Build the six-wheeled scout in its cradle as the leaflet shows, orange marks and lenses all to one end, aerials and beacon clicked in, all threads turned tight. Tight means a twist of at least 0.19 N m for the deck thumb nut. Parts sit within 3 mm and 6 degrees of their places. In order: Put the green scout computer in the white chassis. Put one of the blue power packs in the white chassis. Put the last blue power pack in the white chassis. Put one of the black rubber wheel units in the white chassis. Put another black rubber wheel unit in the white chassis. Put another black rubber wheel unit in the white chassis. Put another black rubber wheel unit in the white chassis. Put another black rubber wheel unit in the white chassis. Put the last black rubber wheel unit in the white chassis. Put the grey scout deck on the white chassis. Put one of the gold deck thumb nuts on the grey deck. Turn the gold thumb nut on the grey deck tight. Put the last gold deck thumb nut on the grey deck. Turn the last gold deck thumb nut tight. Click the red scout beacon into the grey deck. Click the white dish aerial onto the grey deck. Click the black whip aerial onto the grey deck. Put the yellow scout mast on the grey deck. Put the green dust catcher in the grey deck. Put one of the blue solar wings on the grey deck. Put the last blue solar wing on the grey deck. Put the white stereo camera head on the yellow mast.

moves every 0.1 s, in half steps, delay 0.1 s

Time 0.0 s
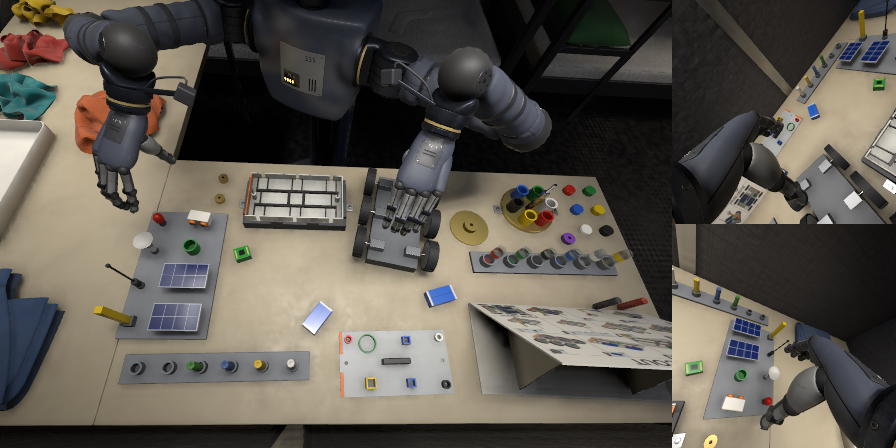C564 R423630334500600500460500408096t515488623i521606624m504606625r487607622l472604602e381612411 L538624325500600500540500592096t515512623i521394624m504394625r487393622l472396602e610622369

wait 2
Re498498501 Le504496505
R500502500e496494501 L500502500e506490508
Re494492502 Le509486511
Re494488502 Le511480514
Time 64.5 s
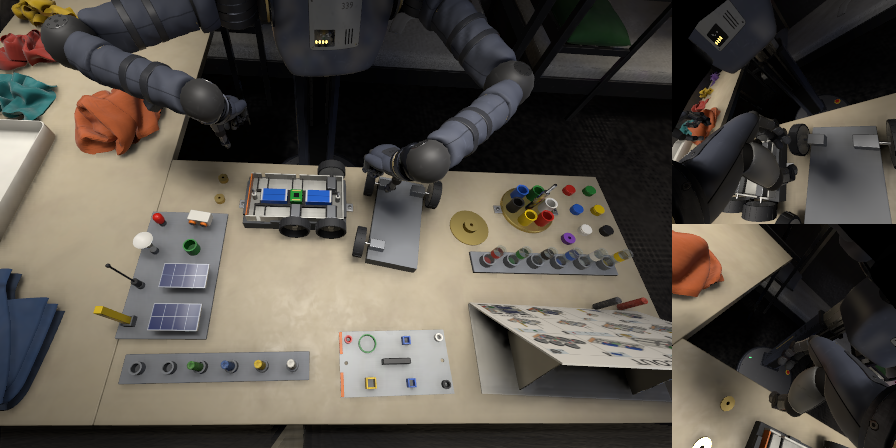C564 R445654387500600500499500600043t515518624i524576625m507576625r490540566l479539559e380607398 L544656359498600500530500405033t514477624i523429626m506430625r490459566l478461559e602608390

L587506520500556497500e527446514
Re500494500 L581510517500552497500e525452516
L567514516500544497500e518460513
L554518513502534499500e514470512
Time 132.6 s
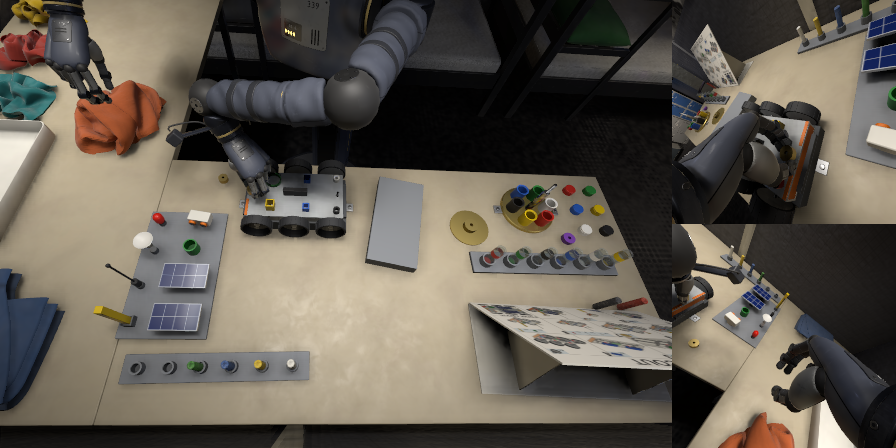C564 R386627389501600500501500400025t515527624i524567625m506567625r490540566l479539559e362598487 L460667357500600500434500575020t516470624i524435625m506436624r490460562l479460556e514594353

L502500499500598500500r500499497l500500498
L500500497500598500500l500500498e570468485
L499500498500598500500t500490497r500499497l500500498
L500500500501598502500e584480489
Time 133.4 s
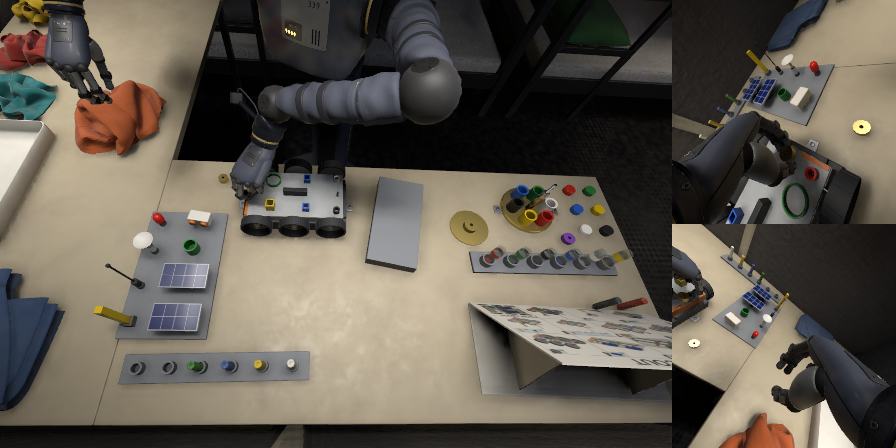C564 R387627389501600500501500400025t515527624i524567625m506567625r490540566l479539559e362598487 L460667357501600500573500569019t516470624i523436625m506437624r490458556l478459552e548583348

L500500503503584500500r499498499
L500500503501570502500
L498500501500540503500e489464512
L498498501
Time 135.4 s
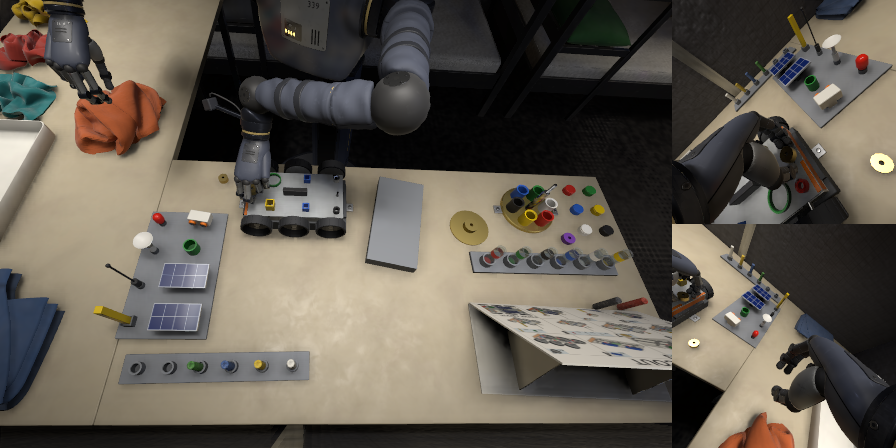C564 R387627389501600500501500400025t515527624i524567625m506567625r490540566l479539559e362598487 L460667356499600500498500600031t515476624i524430625m506430625r490459562l479461557e526592349

L500502503502402499500t500496500i500504500m500504500e434532517
L498502501500402500500e438504522
L500500500499428498500
L500498500499468498500t499497500i500503500m500504500
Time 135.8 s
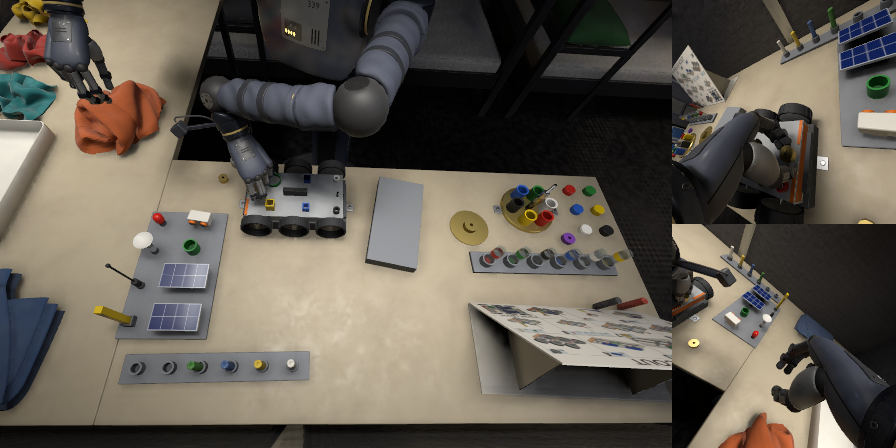C564 R387626389501600500501500400025t515527624i524567625m506567625r490540566l479539559e362598487 L460668357500600500438500578026t516473624i524433625m506433625r490460566l478461560e516595352

Lt500498500i499500500m500501500
Lt500494498i499502499m500502499r500500498l501499498
Lt501490498i499504499m500503499r500500497
Lt501492498i500503499m500502499l501500497
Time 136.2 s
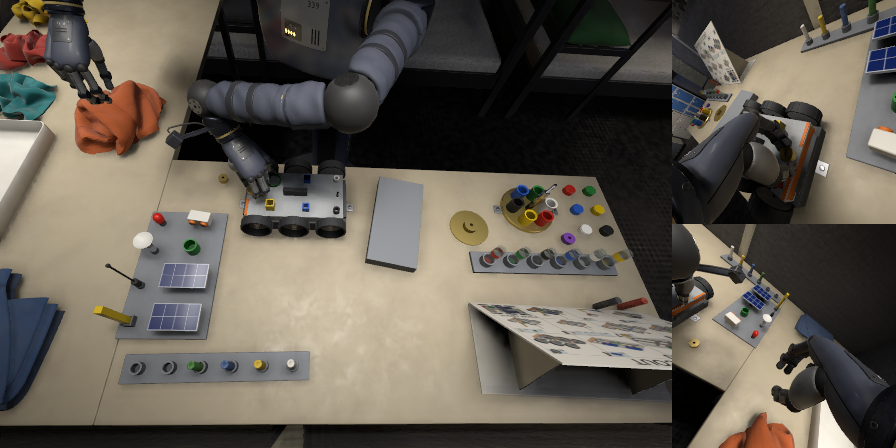C564 R387627389501600500501500400025t515527624i524567625m506567625r490540566l479539559e362598487 L460667357500600500427500568022t515472624i523435625m506435624r490460565l479461559e514596353

L502500499500526500500t501492498i500503499m500502499r500500497l501500497e510486497
L502500499500566500500i500504499r500500497
L502500499500590500500t500492498m500503499l500500498e546466487
L502498499500596500500t500491498i500504500r500500497l500500498
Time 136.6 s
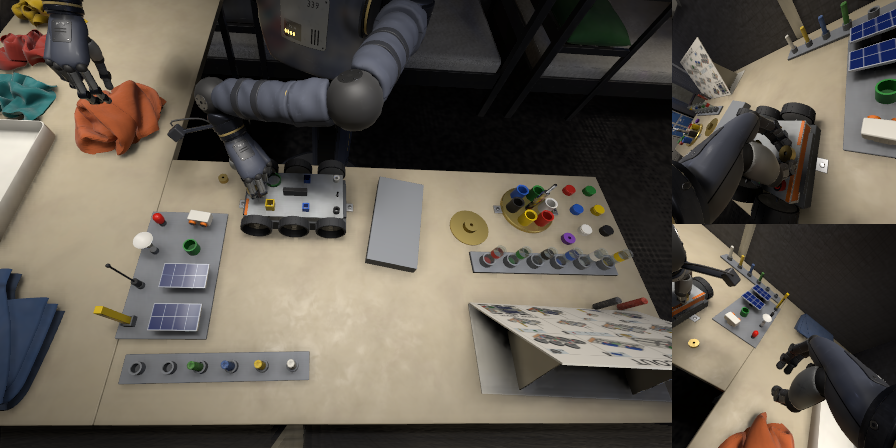C564 R386627389501600500501500400025t515527624i524567625m506567625r490540566l479539559e362598487 L460667357500600500453500588020t516470624i523436624m506436624r490460561l479460555e519591351

L502498499500598500500l500500498e566470486
L502500499502598499500m500503499r500499497l500499498
L502500499503598500500t499490498i499504499l500499498e584480489
L500500500501598502500
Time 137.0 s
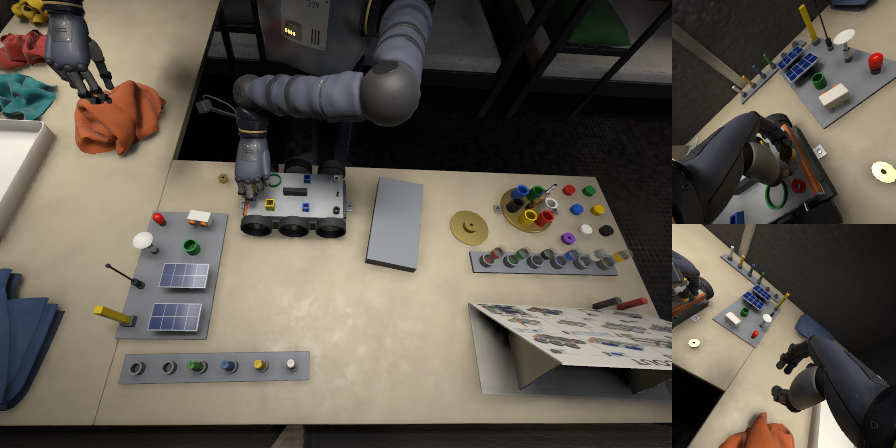C564 R386627389501600500501500400025t515527624i524567625m506567625r490540566l479539559e362598487 L460667357501600500524500597019t516470624i524436625m506436624r490460558l478460553e535586348

L500500500501598502500i499505498m500504499r500499498l500499499e587486497
L500500500501598502500
L500500500501594502500e557476508
L500500500501586502500i499505499r500498499l500499499
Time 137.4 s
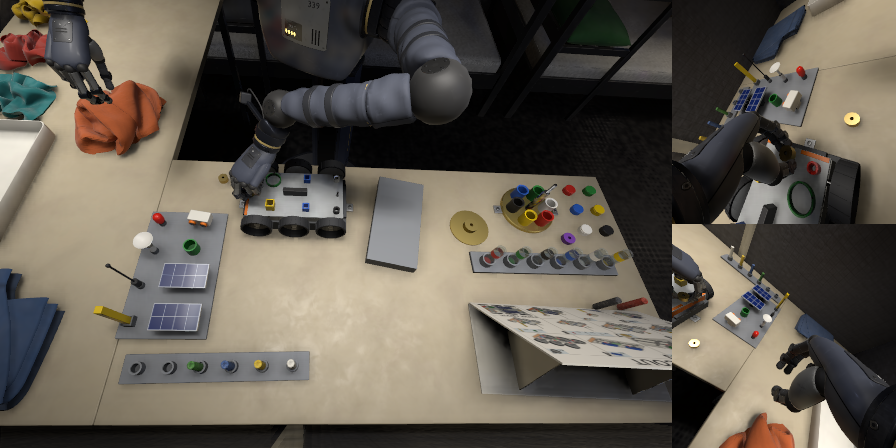C564 R387627389501600500501500400025t515527624i524567625m506567625r490540566l479539559e362598487 L460667357501600500578499563019t516470624i523436625m506436624r490459557l478459552e548584348

L500500500501572502500
L500500500501542502500
Le491482505
Lt499492498i500504499m500504499
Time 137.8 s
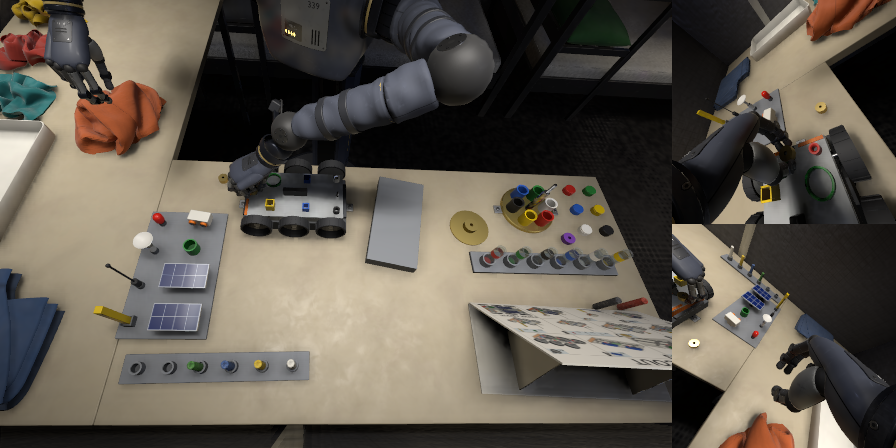C564 R386627389501600500501500400025t515527624i524567625m506567625r490540566l479539559e362598487 L460667357500600500599500517019t515470624i523436625m506436624r490457556l478458551e550575351

L500500500
Lt500495498i500503499m500503499
Lt500498500i499501500m500501500
L500500500500502500500t500501500i499499500m500499500e506512498
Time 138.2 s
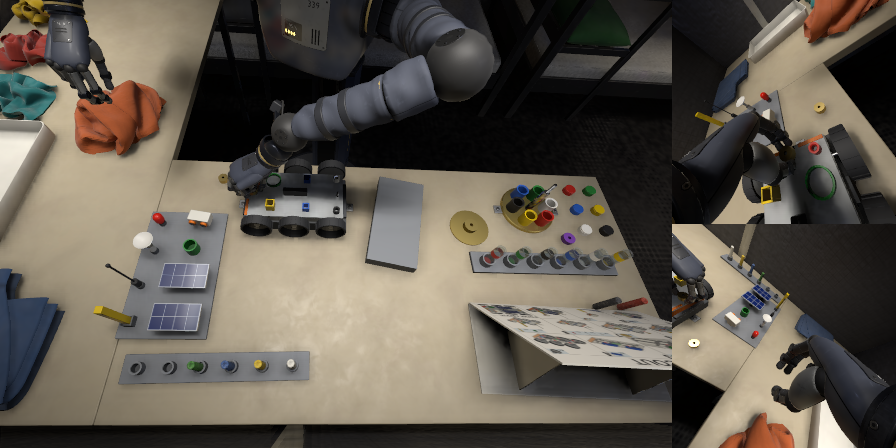C564 R387627389501600500501500400025t515527624i524567625m506567625r490540566l479539559e362598487 L460667357500600500599500517019t515470624i524436625m506436625r490457556l478458551e550574351

L500500500500500500500t500502500i500497500m500497500
L500502500500492500500t500503500i500496500m500496500
L501502502499466498500t500504500i500496500m500496500
L500500500499438498500t500504500i500498500m500498500r500501501l500501501
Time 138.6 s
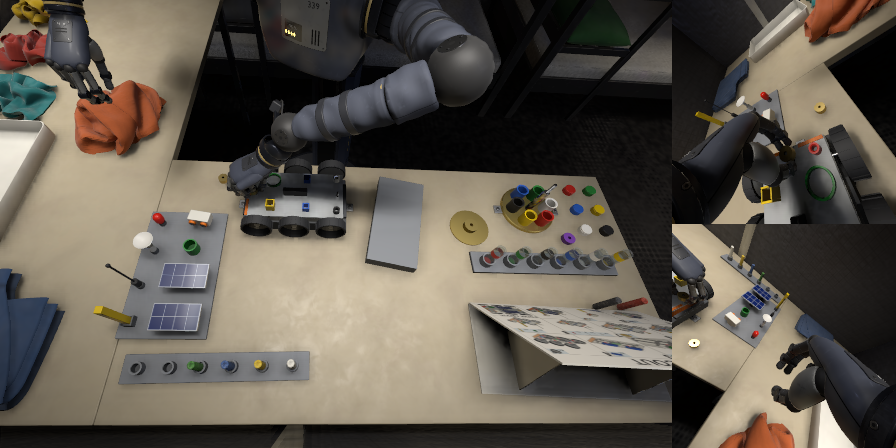C564 R387626389501600500501500400025t515527624i524567625m506567625r490540566l479539559e362598487 L460668357501600500598499522026t515473624i523432625m506433625r490457556l478458551e552579349

L499498498498420501500i500499500m500498500r500502504l500502503e478540489
L497498500498410501500i500499500l501502505
L498498501498404501500r500501506l501503504e428520496
L498500501500402500500l501501505
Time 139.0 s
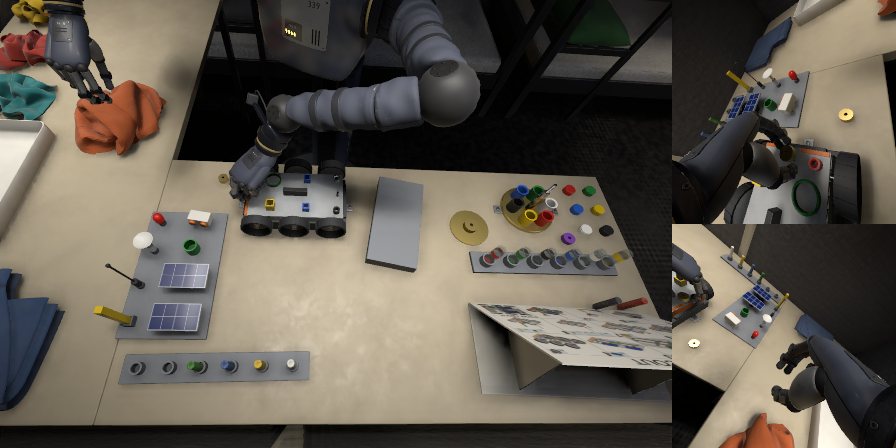C564 R387626389501600500501500400025t515527624i524567625m506567625r490540566l479539559e362598487 L460667357500600500573500568031t515476624i523431625m506430625r490459559l478460554e548585348

L498500501500402500500e408516507
L501502502499402498500r500500502l500499503
L501500502499404498500r500500502l500500502e419520514
L501502502500404497500
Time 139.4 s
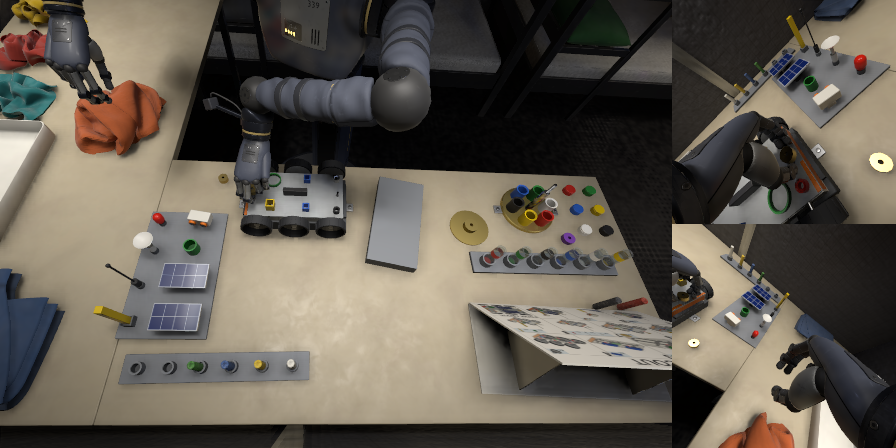C564 R386627389501600500501500400025t515527624i524567625m506567625r490540566l479539559e362598487 L460667357499600500499500600031t515476624i523430625m506430625r490459564l478461559e526591349

L498502501502402499500t500495500i500504500m500504500r500501502e434526517
L498500501502402499500e443518518
L501500502499424498500i500504500e457500517
L501500502499464498500t500499500i501500500m500499500
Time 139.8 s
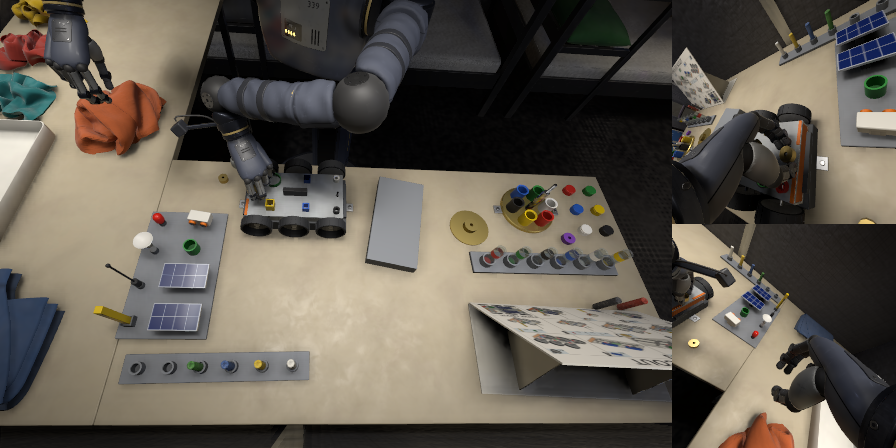C564 R386627389501600500501500400025t515527624i524567625m506567625r490540566l479539559e362598487 L460667357500600500434500575024t515472624i523434625m506433625r490460566l478461560e514594353

Lt500495499i500501500m500501500r500500499l501500499
Lt501491498i500503499m500503499r500500497l501500497
Lt501489497i499505499m500505499
Lr500500497l501500497
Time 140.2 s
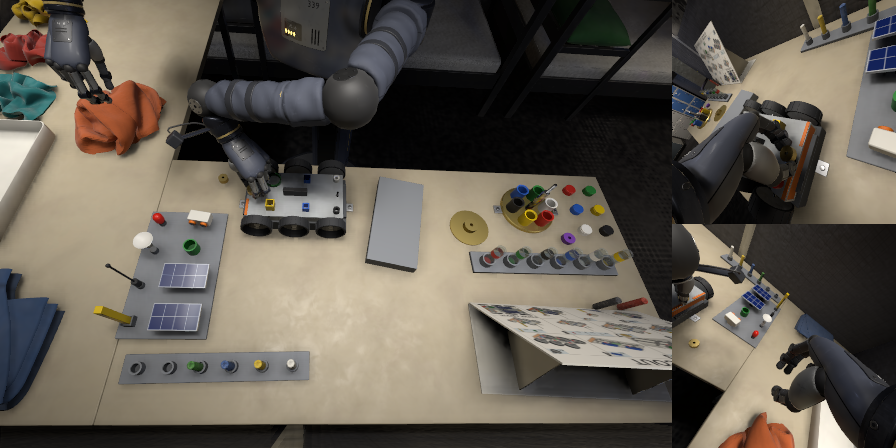C564 R387627389501600500501500400025t515527624i524567625m506567625r490540566l479539559e362598487 L460667357500600500427500569021t515471624i524435625m506435624r490460564l479461558e513594353

L500500497500522500500t501490497i499505499m500503499r500500497l501500497
L500500497500562500500e525474493
L502500499501588502500m500503499r500500497l500500498
L502498499501596502500r499500497l500500498
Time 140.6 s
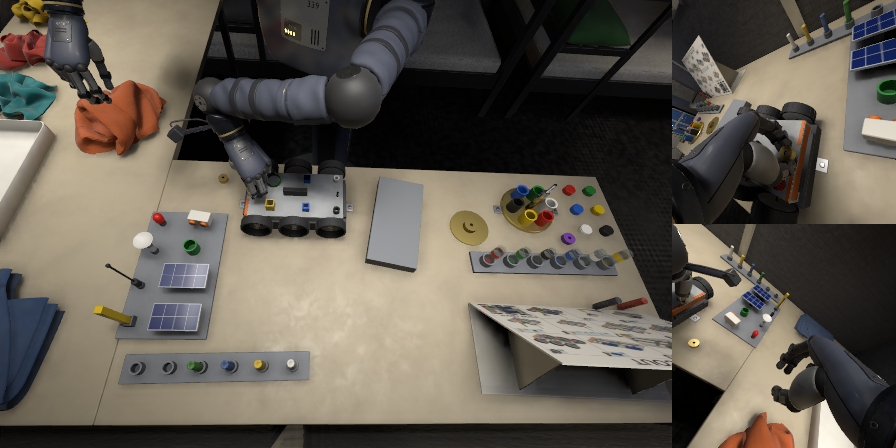C564 R386627389501600500501500400025t515527624i524567625m506567625r490540566l479539559e362598487 L460668357501600500451500587019t515470624i523435625m506436624r491460561l480461555e518590352

L502500499500598500500t500492498i500504499l500500498e566468486
L500500497500598500500t500491498r500499498l500499498
L500498500500598500500t500490498e582478488
L500498500501596502500l500499499
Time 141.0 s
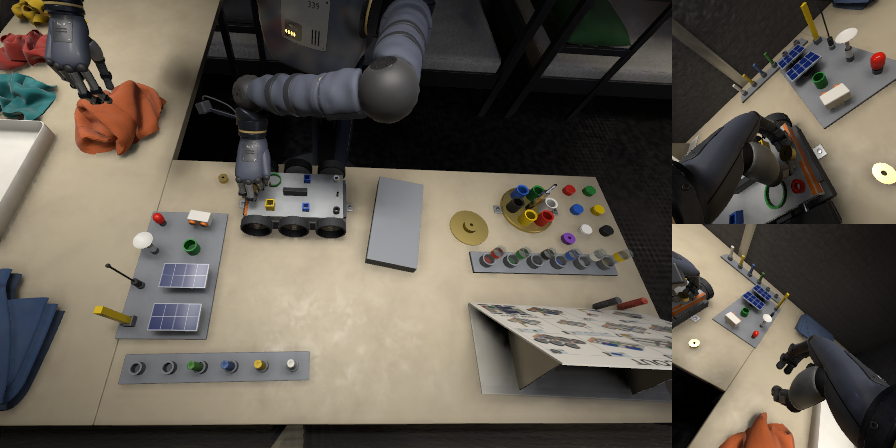C564 R387627389501600500501500400025t515527624i524567625m506567625r490540566l479539559e362598487 L460668357501600500513500599019t515470624i524436625m506437624r490460558l479461553e529585350

L500500500501596502500t500492498m500502500r499499499l500499499e586486495
L500500500500598500500t500493498i499503499
L500500500500594500500t500492498r499499499l500499499e557474508
L498500501503588500500t500491498i499505499m500503499r500498499
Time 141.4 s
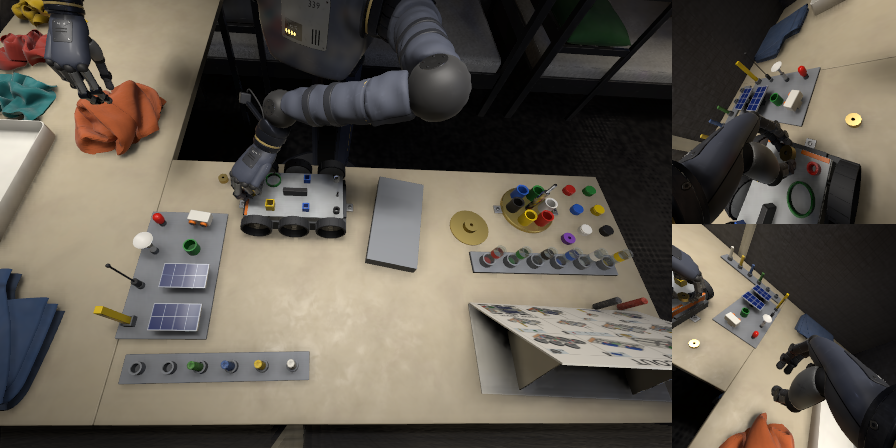C564 R387626389501600500501500400025t515527624i524567625m506567625r490540566l479539559e362598487 L460668357501600500582499557019t515470624i524435625m506436625r490459557l478459551e549580349

L498500501503576500500
L498498501501544502500
L498498501t499493498i500504499
Lt499494498i500503499m500502499
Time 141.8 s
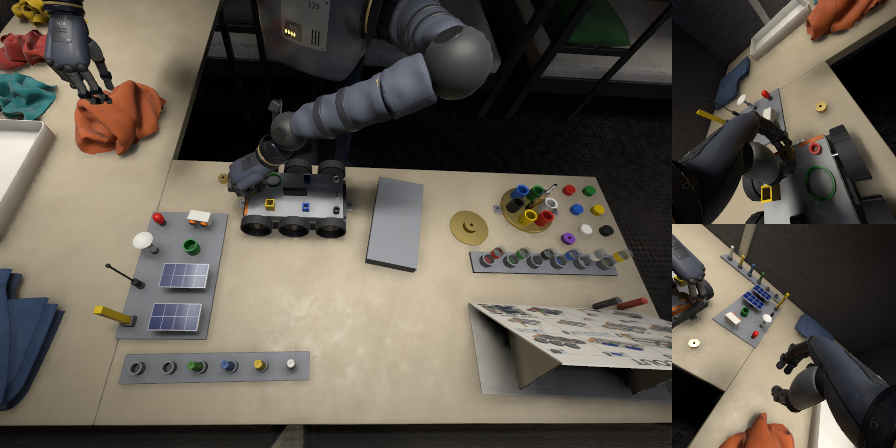C564 R386627389501600500501500400025t515527624i524567625m506567625r490540566l479539559e362598487 L460667357501600500599499517019t515470624i523435625m506436625r490457556l478458551e549573351

hold
hold
hold
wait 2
L498498501498502501500t500495499i500502500m500501500
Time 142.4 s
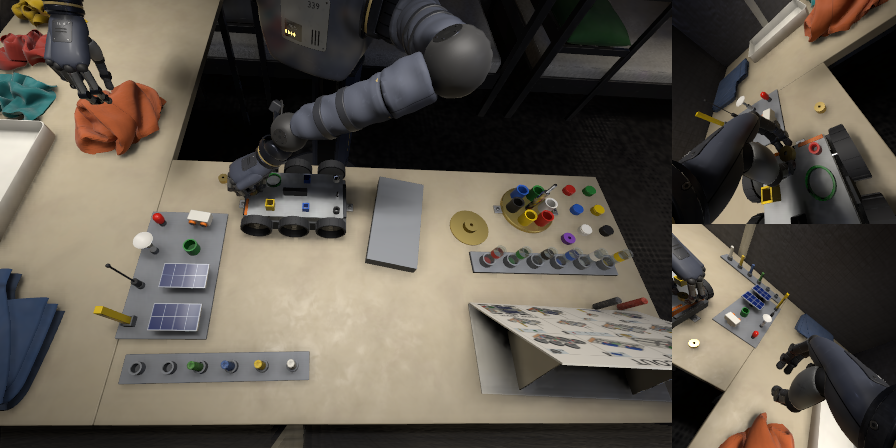C564 R387627389501600500501500400025t515527624i524567625m506567625r490540566l479539559e362598487 L460667357501600500599499517020t515470624i524436625m506436624r490457556l478458551e549573351

Lt500499500i500501500
Lt500501500i500499500m500499500e505512496
L500500503502494499500t500502500i500497500m500498500e514526492
L501502502502464499500t500503500i500496500m500496500e523558484
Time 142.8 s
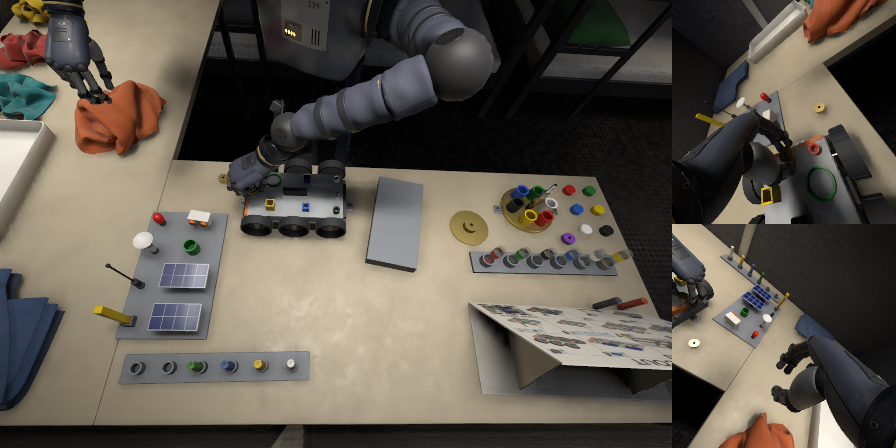C564 R387626389501600500501500400025t515527624i524567625m506567625r490540566l479539559e362598487 L460667357500600500598500518023t514473624i524435625m506435625r490457556l478458551e551576350

L501502502500432500500t500503500i500496500m500496500
L500500497498412501500i500498500
L499498498498406501500i500499500r500501502l500501501e450530492
L498498501499404498500t501501500i500499500m500499500r500503503l501502505
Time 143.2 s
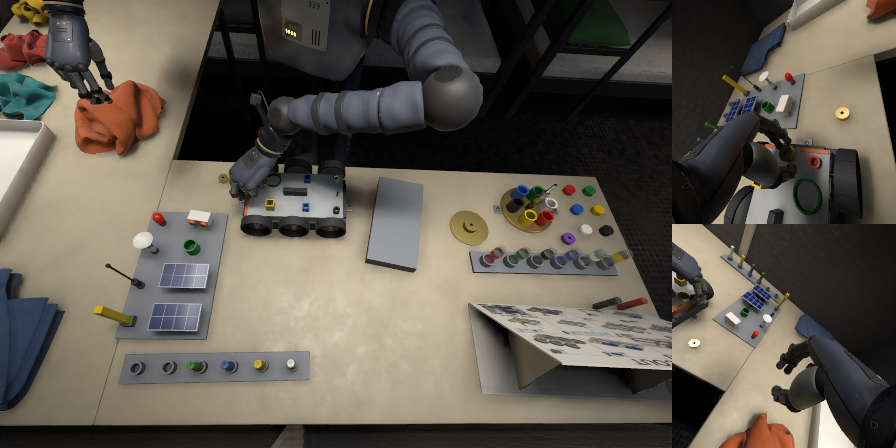C564 R387626389501600500501500400025t515527624i524567625m506567625r490540566l479539559e362598487 L460667357500600501571500571029t514475624i524431625m506431625r490458556l478459551e548587347

L498500501499402498500t501501500r500502506l500501504e412510502
L498502501499402498500i500499500m500499500r500501504l500501503
L500500500499402498500t500501500l500501504
L501500502499402498500r500500502l501501504e417516515
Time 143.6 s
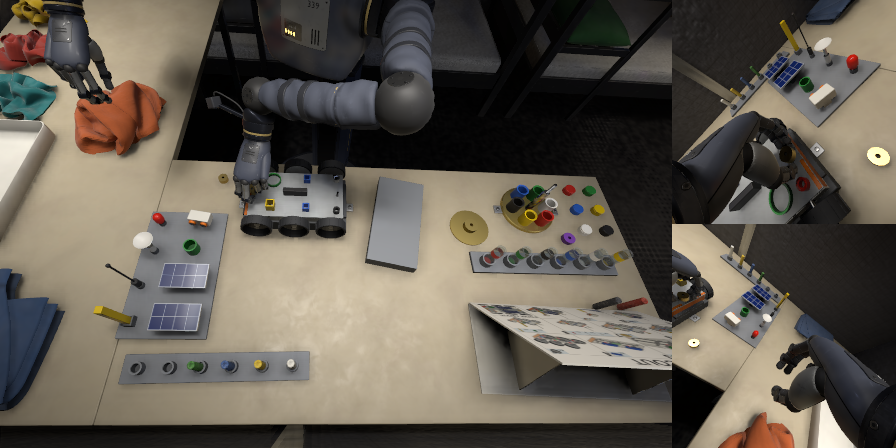C564 R386627389501600500501500400025t515527624i524567625m506567625r490540566l479539559e362598487 L460667357500600500505500600031t515476624i524430625m506430625r490460561l478461556e530592348

L501502502500402497500t500498500i500501500r500500505l501500504e421510520
L498502501500402497500t500495500i500504500m501504500
L498500501500404500500e444510519
L501500502500432500500t500496500i500504500e460492517
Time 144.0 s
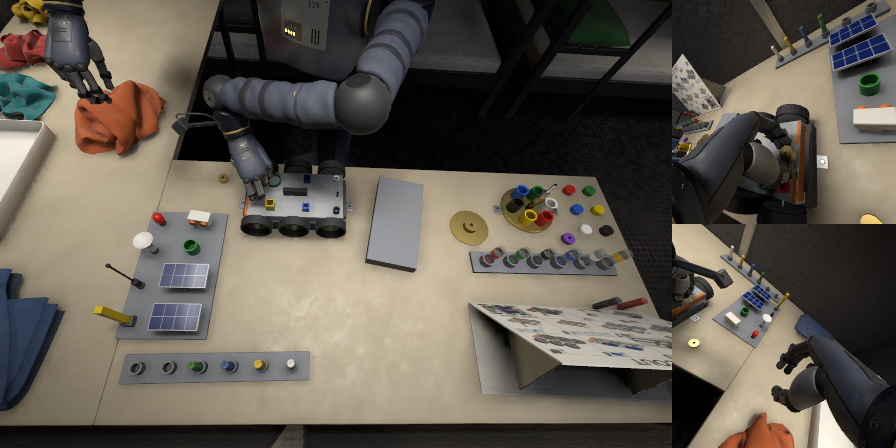C564 R386627389501600500501500400025t515527624i524567625m506567625r490540566l479539559e362598487 L460668357500600500437500577025t515473624i524433625m507433625r490460566l479461560e515595352

L502498499499472498500t500499500i499500500m500499500
Lt500495499i499502500m499502500r500500499l500500499
L501500502t501490498i499504499m499504499r500500497l500500497
Lt501490497l501500497
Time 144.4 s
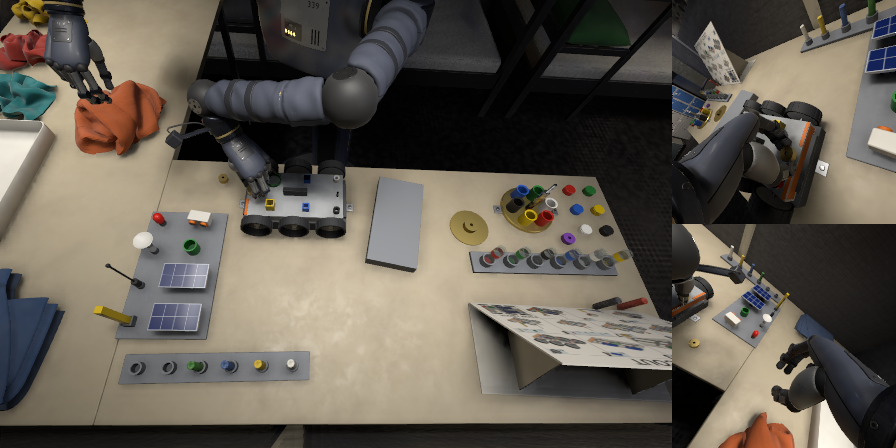C564 R387626389501600500501500400025t515527624i524567625m506567625r490540566l479539559e362598487 L460667357500600500427501569021t515471624i523435625m506435625r490460565l479461559e513594354

Li500505499m500503499r500500497
L502500499500530500500t501491498m500503499r500500497l501499498
L502500499501570502500i500506499l500500498
L502500499501592502500t500491498r500500497l500500498e544468488
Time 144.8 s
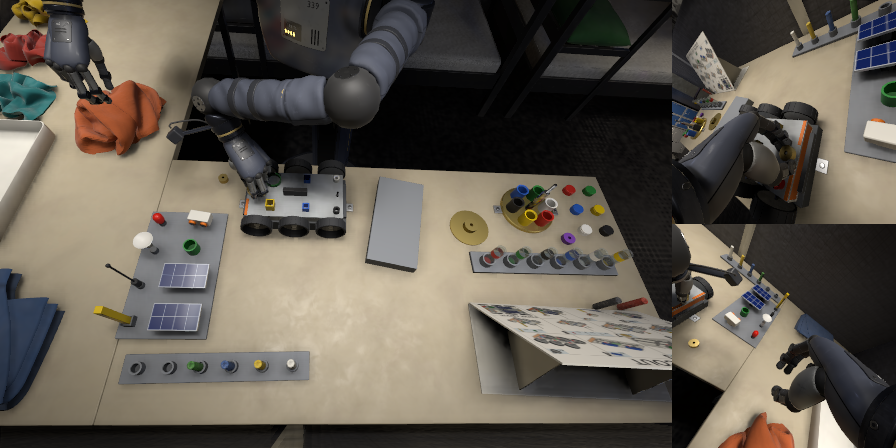C564 R386627389501600500501500400025t515527624i524567625m506567625r490540566l479539559e362598487 L460667357500600500440500580019t516470624i524435625m506436624r490460562l479460556e514593353

L502500499500596500500t500490497m500503499r500500497l500500498
L500500500500596500500l500499498
L499500498500596500500r500499497l500499498e572474488
L499500498500598500500i499505498l500499498
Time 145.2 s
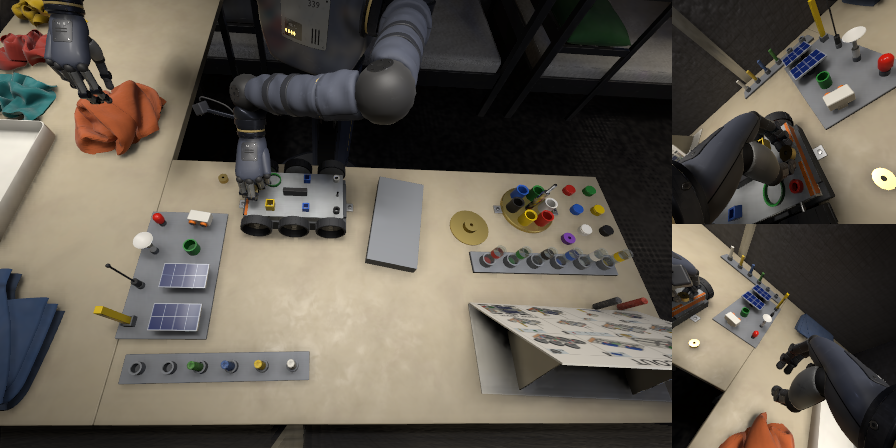C564 R387627389501600500501500400025t515527624i524567625m506567625r490540566l479539559e362598487 L460668357500600500508500600019t515469624i524436625m506436624r490460559l479460553e526587350

L500498500500598500500e586486492
L500500500503596500500r499499499l500499499e583484498
L500500500503596500500
L498500501501594502500e556478506
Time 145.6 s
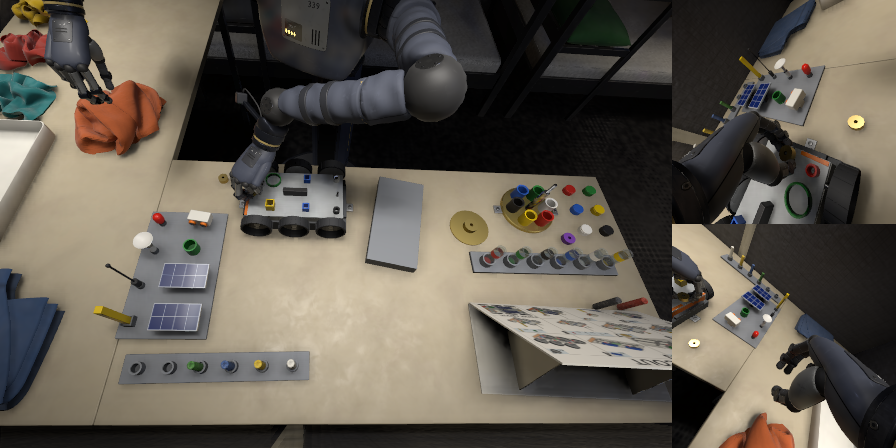C564 R387627389501600500501500400025t515527624i524567625m506567625r490540566l479539559e362598487 L460668357501600500579499562019t515469624i524436625m506436624r490459557l478458551e547582348

L500500503501588502500r500498499l500500499
L498498501501570502500e491446518
L496498501501536502500
hold
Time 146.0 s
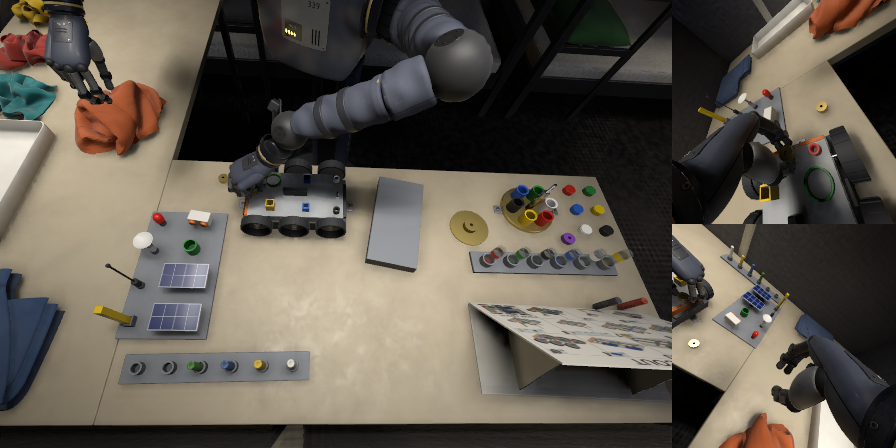C564 R387627389501600500501500400025t515527624i524567625m506567625r490540566l479539559e362598487 L460668357501600500598499518019t515470624i524436625m506436624r490457556l478458551e549573351

L498498501498502501500
hold
L497498503500500500500
hold
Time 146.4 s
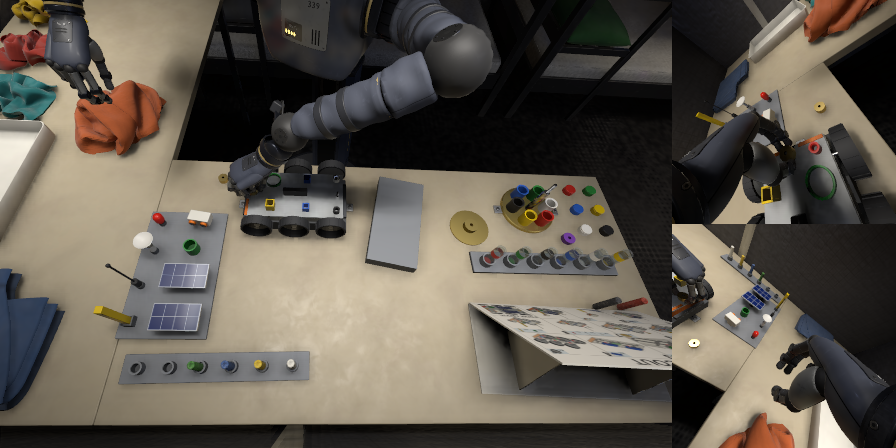C564 R387627389501600500501500400025t515527624i524567625m506567625r490540566l479539559e362598487 L460668357500600500599500517019t515470624i524436625m506436624r490457556l478458551e549573351

hold
L498500501t500494499i499503500m500502500
L498500501500502500500t500499500i500501500m500501500e507508497
Lt500501500i500499500m500499500e511516494
L500500503500494500500t500502500i500497500m500497500e517526492
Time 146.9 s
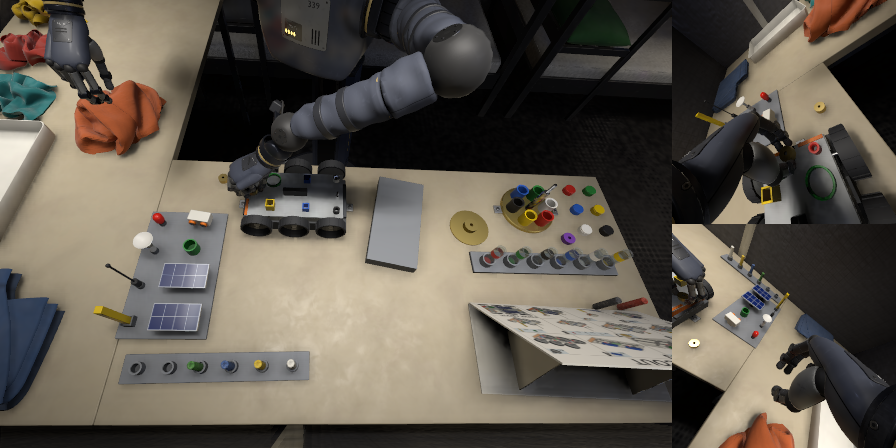C564 R387626389501600500501500400025t515527624i524567625m506567625r490540566l479539559e362598487 L460667357500600500599500516020t515471624i524436625m506436625r490457556l478458551e549574351

L500502503502464499500t500503500i500496500m500496500e523560484
L500502500500432500500m500496500
L500500497498412501500t500503500m500498500r500501501l500500501
L499498498498404501500i500498500m500498500r500502504l500501503e450524492
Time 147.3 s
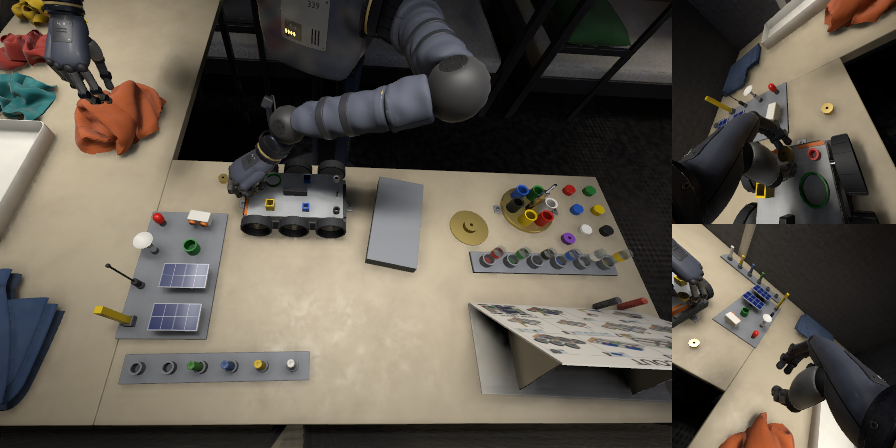C564 R387627389501600500501500400025t515527624i524567625m506567625r490540566l479539559e362598487 L460668357501600500587499549027t515474624i524432625m506432625r490457556l478458551e551587347

L498498501500402500500t500502500r500501503l501503504
L498500501499402498500r500502506l501501504
L498500501499402498500i500499500r500501504e410514506
L500500500499404498500l500500502
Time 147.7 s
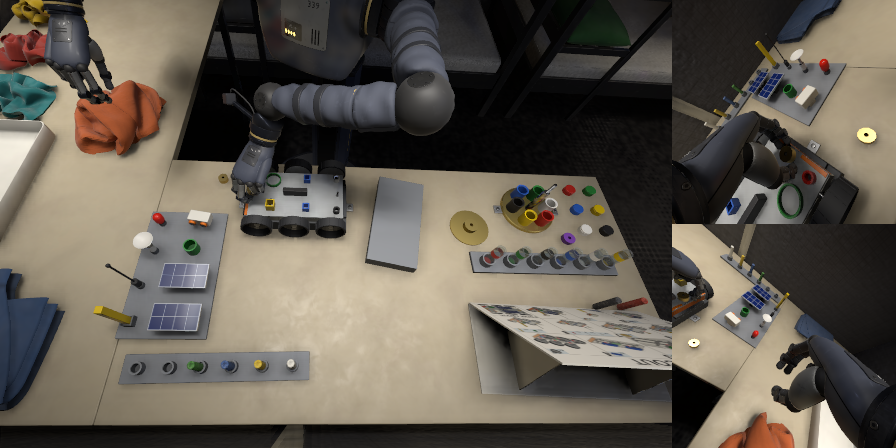C564 R386627389501600500501500400025t515527624i524567625m506567625r490540566l479539559e362598487 L460667357500600501532499595031t515476624i524430625m506430625r490459561l478460555e534591348

L501500502499404498500r500500502l500500502e416512516
L501502502500402497500t500498500i500501500r500500504l501501504e421512520
L498500501500402497500t500495500i500504500m501504500
L500502503500404497500r500500502e439514520
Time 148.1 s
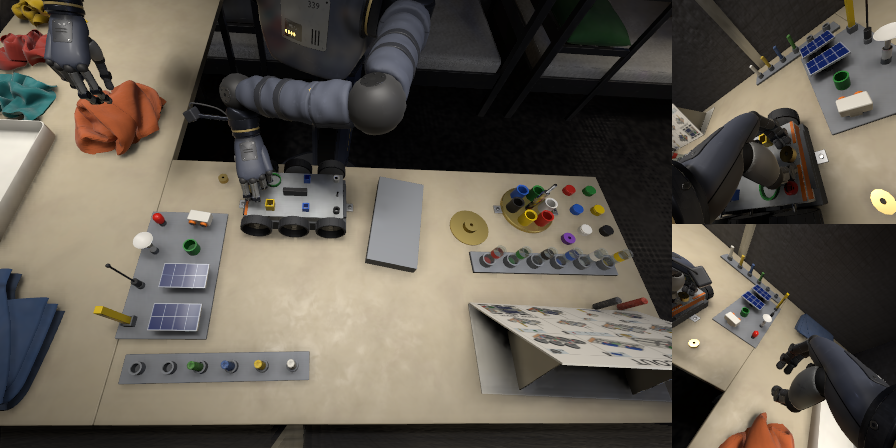C564 R387627389501600500501500400025t515527624i524567625m506567625r490540566l479539559e362598487 L460667357500600500460500592030t515475624i524430625m506430625r490460565l479461558e518595351

L501500502499432498500t500496500i500504500e455494518
L502498499499472498500t500499500i499500500m500499500
L502500499500494500500t501495499i499502500m500501500r500500499l500500499
Lt501490497i499504499m500503499r500500497l500500497
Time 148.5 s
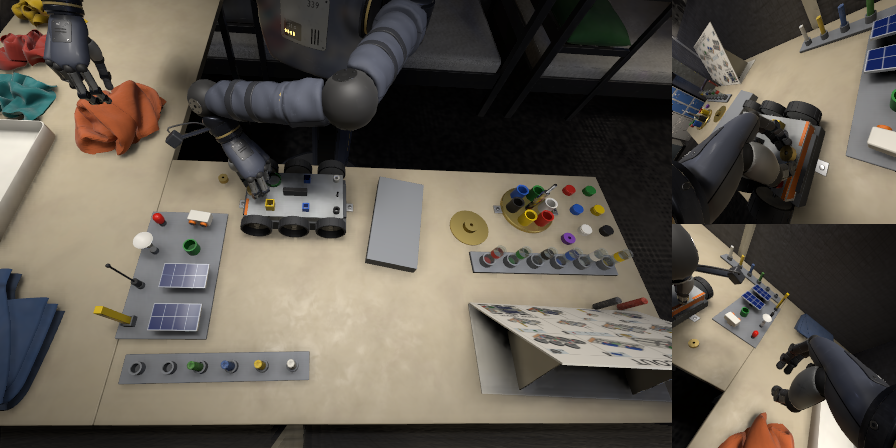C564 R386627389501600500501500400025t515527624i524567625m506567625r490540566l479539559e362598487 L460667357501600500427501569024t515472624i523434625m506433625r490460566l479461560e513594353

L500500500t501492498l501500497
L500500500500502500500i500503499r500500497
L500500500500530500500t501493498r500500497l501499497
L502500499501570502500
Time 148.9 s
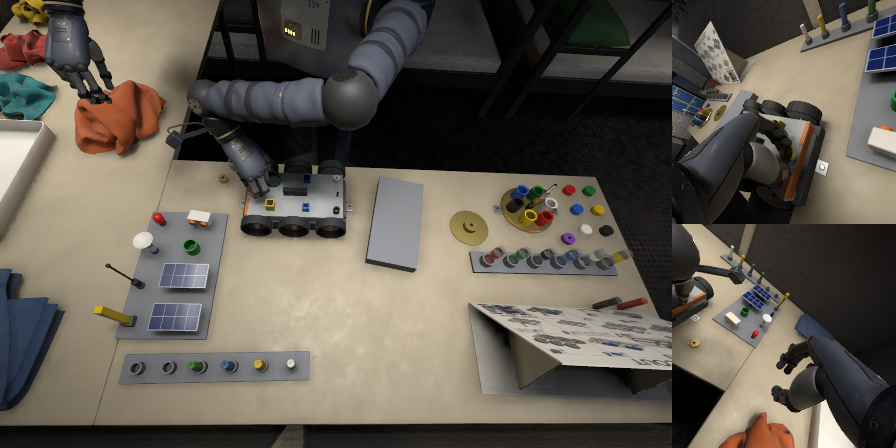C564 R386627389501600500501500400025t515527624i524567625m506567625r490540566l479539559e362598487 L460668357501600500427501569020t515470624i523435625m507435624r490460563l479461557e513594353

L502498499501592502500t501492498i500504499m500503499r500500497e548464487
L502498499500596500500r500500497l500500498
L502498499500596500500t500491498i499505499l500500498e564468487
L499500498500598500500t500492498r500499497l500500498
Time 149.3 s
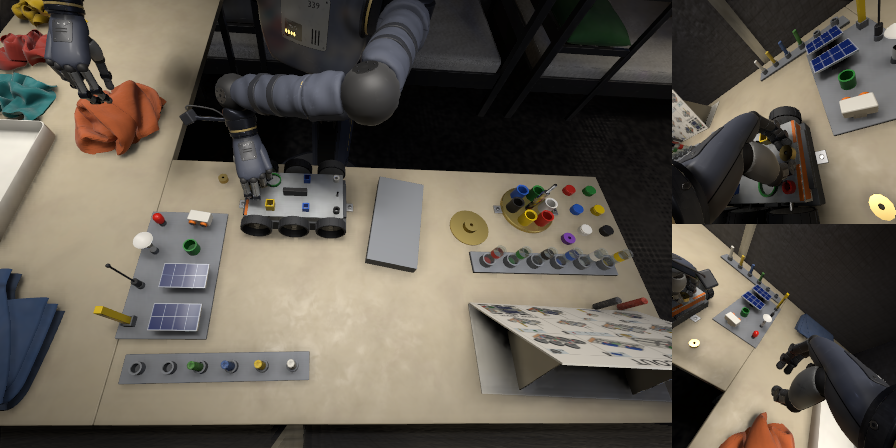C564 R387626389501600500501500400025t515527624i524567625m506567625r490540566l479539559e362598487 L460668357500600500489500599020t516470624i524435625m506436624r490460559l479460553e526587350

L499500498500598500500i499504499l500499498e581480489
L500498500500596500500t500493498i500502499m500502500
L500498500501596502500t500492498i500503499r499499499e587486497
L500500500501598502500l500499500
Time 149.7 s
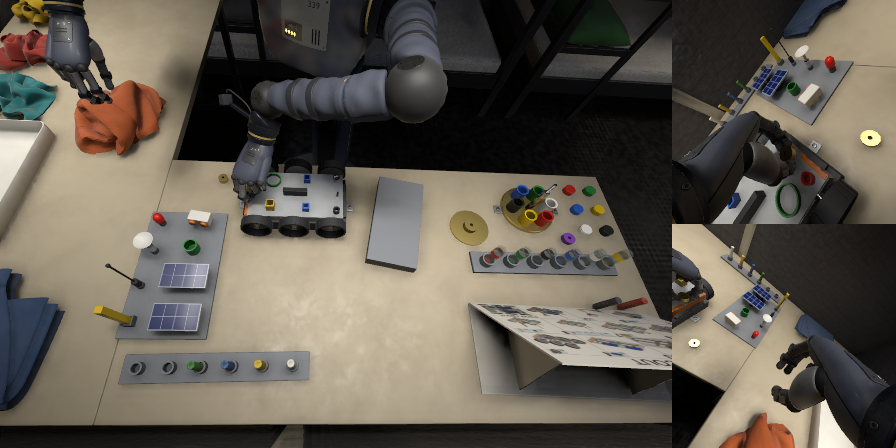C564 R387627389501600500501500400025t515527624i524567625m506567625r490540566l479539559e362598487 L460668357501600500559500581020t515470624i523435625m506436624r490459557l479459551e544583348

L498500501501594502500r499499499e550472508
L500500503502586499500t500491498i499504499m500503499r500499499
L498500501500570500500
L497498503501538502500i499505499r500499499
